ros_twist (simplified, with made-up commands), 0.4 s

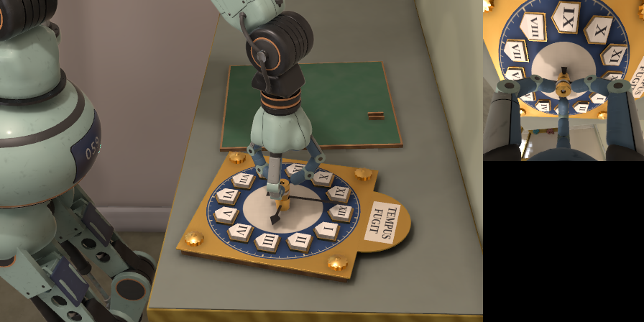R 473 -203 61, -1 1 -100, 81 -58 -1, 28, tips 0 -22 132, 19 11 132, -19 11 133. Base. Camera 597 -1147 781, -16 80 -57, 99 16 -5

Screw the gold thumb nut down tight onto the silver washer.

twist: {linear: {x: 0.000, y: 0.000, z: -0.001}, angular: {x: -0.01, y: -0.01, z: 0.05}}
gripper: {position: 0.021}
thumb: {thumb_x: 0.000, thumb_y: 0.012, thumb_z: 0.000}
index: {index_x: -0.011, index_y: -0.005, index_z: -0.001}
middle: {middle_x: 0.011, middle_y: -0.008, middle_z: 0.000}
cmd_vel: {linear: {x: 0.000, y: 0.000}, angular: {z: 0.000}}
